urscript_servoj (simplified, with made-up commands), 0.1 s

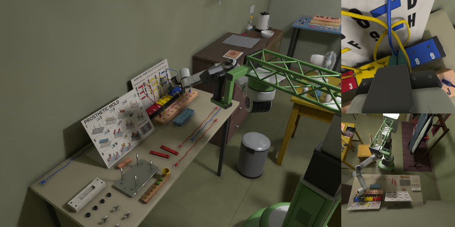R joints 35 96 -122 78 62 -33 65, 1094 -52 79, 64 4 -76, 6 -100 1, 7. Torso joints 363. Base. Camera -275 1103 1086, 63 -53 -57, -65 -76 -1
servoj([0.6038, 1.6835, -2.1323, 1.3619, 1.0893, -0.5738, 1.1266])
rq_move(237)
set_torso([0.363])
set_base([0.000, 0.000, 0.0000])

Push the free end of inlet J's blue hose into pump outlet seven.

servoj([0.5822, 1.6562, -2.1564, 1.3294, 1.1278, -0.5664, 1.0975])
rq_move(255)
set_torso([0.361])
set_base([0.000, 0.000, -0.0002])
